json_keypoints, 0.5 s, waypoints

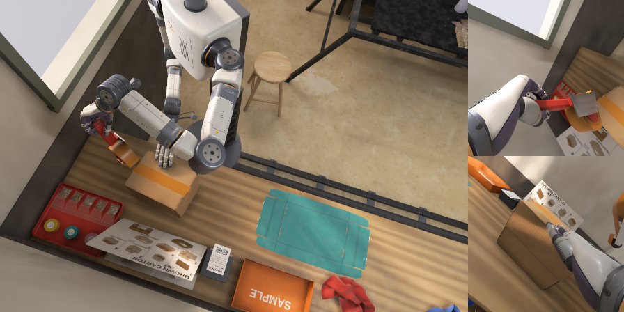R 345 184 944, 25 26 -93, 65 67 36, 29, tips 55 104 75, 26 143 97, 4 153 102, -18 145 97, -40 123 85. L 529 135 1324, 30 31 -90, -40 90 18, 16, tips 7 -31 123, 16 -61 125, 4 -63 126, -12 -52 121, -28 -56 109. Base. Camera 510 734 2241, -28 -26 -92, -79 61 6
{"right": {"points": [314.7, 153.1, 1056.1, 329.0, 167.3, 935.3, 360.9, 200.4, 953.0], "thumb": [55.1, 104.0, 74.5], "index": [26.3, 143.3, 96.7], "middle": [3.8, 153.4, 101.9], "ring": [-18.0, 144.6, 97.4], "little": [-39.8, 122.7, 84.9]}, "left": {"points": [492.8, 97.9, 1432.0, 522.2, 151.2, 1327.0, 536.4, 118.8, 1320.7], "thumb": [6.6, -31.2, 123.4], "index": [16.4, -60.9, 125.3], "middle": [4.4, -63.3, 126.2], "ring": [-12.2, -52.2, 121.0], "little": [-27.7, -55.7, 109.1]}, "base": [0.0, 0.0, 0.000]}

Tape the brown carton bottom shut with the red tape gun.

{"right": {"points": [319.7, 154.5, 1047.5, 333.9, 169.3, 928.0, 356.7, 193.0, 938.6], "thumb": [55.0, 104.0, 74.5], "index": [26.5, 141.4, 99.6], "middle": [3.3, 137.5, 116.1], "ring": [-17.7, 142.8, 100.1], "little": [-40.2, 123.1, 84.5]}, "left": {"points": [495.8, 96.2, 1432.0, 527.2, 143.5, 1325.7, 535.7, 124.2, 1321.8], "thumb": [17.6, -68.6, 105.5], "index": [19.7, -36.9, 114.7], "middle": [4.7, -48.2, 120.1], "ring": [-12.2, -52.1, 121.0], "little": [-27.2, -55.2, 109.0]}, "base": [0.2, -0.1, -0.001]}
